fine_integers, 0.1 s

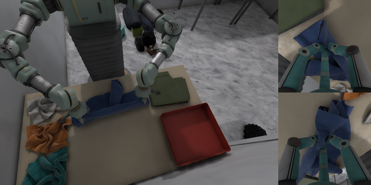R 588 -175 117, 0 0 -100, -100 1 0, 5, tips 0 -18 145, 7 1 147, -6 -1 147. L 567 179 117, 0 0 -100, 100 0 0, 1, tips 0 15 145, 5 -3 146, -4 -1 147. Base. Camera 885 30 897, -41 16 -90, 28 96 5
58768,-17544,11705,22086,-22333,-41,519,0,-1824,14453,702,61,14691,-645,-85,14741,56727,17932,11722,22195,22159,25,55,0,1480,14483,513,-332,14554,-379,-95,14674,0,0,0

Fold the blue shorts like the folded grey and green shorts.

60625,-18120,9664,21987,-22419,101,2800,0,297,13261,-2616,-1433,11749,2878,-1646,11613,58363,18318,9581,22158,22254,160,2990,0,-855,13022,-2360,1383,11879,2870,1646,11574,-3,-1,-2
